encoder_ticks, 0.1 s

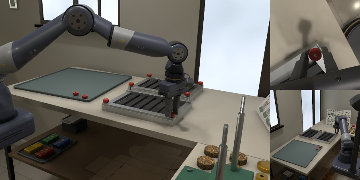R joints 58 67 36 0 78 49, 395 -549 50, -1 1 -100, -96 30 2, 32. Torso joints 511. Base. Camera -505 -889 445, 83 46 -31, 49 -87 1
2713,2809,2454,2043,2937,2604,32,511,0,0,2048

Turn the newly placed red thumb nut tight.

2712,2807,2458,2039,2933,2303,32,511,0,0,2048
